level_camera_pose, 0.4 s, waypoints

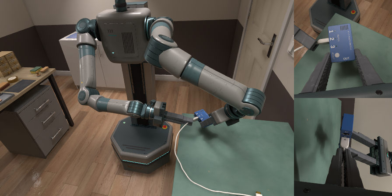R 147 567 597, 95 12 -29, 9 -99 -12, 5. L 227 567 588, -26 80 53, 90 1 43, 49. Camera 641, -5 58 82, 100 8 0
R537642399595512471509401488005 L557642397474580553590501543049

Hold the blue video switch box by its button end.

R536642399595513471509401487000 L556642397473580553590501544039
